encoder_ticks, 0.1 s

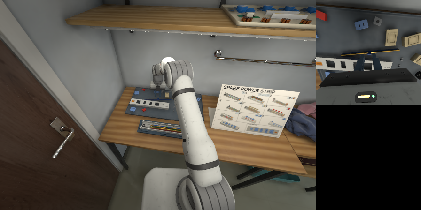R joints -15 55 69 0 56 13, 711 179 62, -1 0 -100, 4 -100 0, 23. Torso joints 456. Base. Camera 3 153 726, 67 2 -74, 4 -100 0
1874,2677,2835,2051,2685,2197,23,456,0,0,2048

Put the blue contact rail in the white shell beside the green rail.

1874,2678,2838,2051,2676,2197,23,456,0,0,2048
